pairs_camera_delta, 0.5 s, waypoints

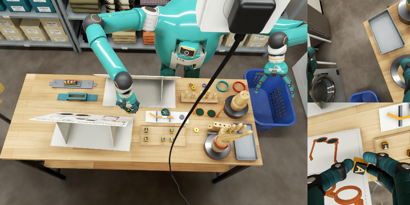R -123 30 1107, -1 49 87, 98 17 -8, 16, tips 0 -16 145, 12 14 145, -12 19 147. L 546 -45 1034, 15 90 40, -83 -11 55, 126, tips 0 75 145, 12 -74 147, -12 -74 147. Base. Camera 2066, 1 -45 -89

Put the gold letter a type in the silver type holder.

R: position x=-196 y=-16 z=-3 rotation rx=-3.6 ry=+12.1 rz=+20.0 grip=-15 thumb thumb_x=+0 thumb_y=+5 thumb_z=-2 index index_x=+0 index_y=+0 index_z=+0 middle middle_x=+0 middle_y=-8 middle_z=-2 | L: position x=+0 y=-1 z=-1 rotation rx=-0.1 ry=+0.0 rz=-0.1 | base forward=+0 left=+0 turn_left=+0.0
